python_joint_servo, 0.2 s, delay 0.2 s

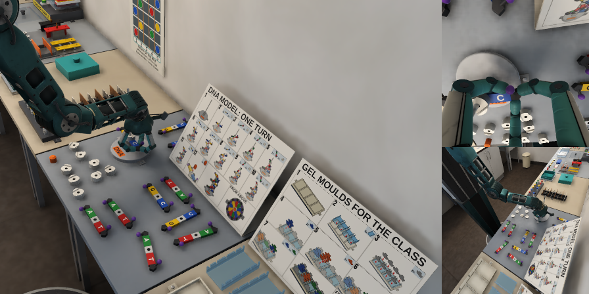R joints -18 15 65 30 -50 131, 475 177 43, -1 1 -100, -58 -81 0, 19, tips 0 -21 135, 11 6 136, -17 10 136. Torso joints 840. Base. Camera -36 -939 1016, 48 63 -61, 83 -56 8
arm.servo_j([-0.319, 0.263, 1.134, 0.527, -0.875, 2.280])
arm.gripper.move(0.019)
arm.move_thumb(0.000, -0.021, 0.135)
arm.move_index(0.011, 0.006, 0.136)
arm.move_middle(-0.017, 0.010, 0.136)
torso.move(0.840)
base.move(0.000, 0.000, 0.000)

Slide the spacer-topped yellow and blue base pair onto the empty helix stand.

arm.servo_j([-0.318, 0.274, 1.085, 0.548, -0.844, 2.247])
arm.move_thumb(0.000, -0.022, 0.136)
arm.move_index(0.012, 0.006, 0.136)
arm.move_middle(-0.018, 0.010, 0.136)
